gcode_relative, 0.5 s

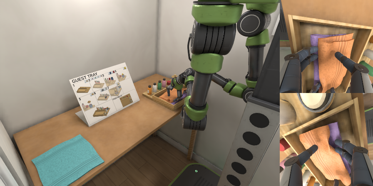R 425 -241 53, 22 0 -98, -93 29 -21, 44, tips 0 -31 145, 12 30 147, -12 30 147. L 416 -87 52, 22 0 -97, 97 0 22, 44, tips 0 31 145, 12 -30 146, -12 -30 146. Base. Camera -172 787 677, 63 -60 -50, -69 -72 -2

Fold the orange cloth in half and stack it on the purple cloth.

T1 G91 G1 X-0.1 Y-0.4 Z19.4 A0.0 B0.0 C0.0 S44.5
T2 G91 G1 X0.2 Y-0.3 Z19.2 A0.0 B0.0 C0.0 S43.6
